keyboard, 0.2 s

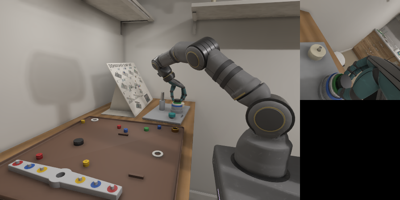R 153 197 869, 0 100 1, 100 0 1, 29, tips 13 17 104, 21 59 107, 6 58 106. Base. Camera 283, 1 23 97, 100 -3 0

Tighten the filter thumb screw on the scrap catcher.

> f1 q21 z4 thumb 0 -2 0 index -1 3 0 middle 0 3 0
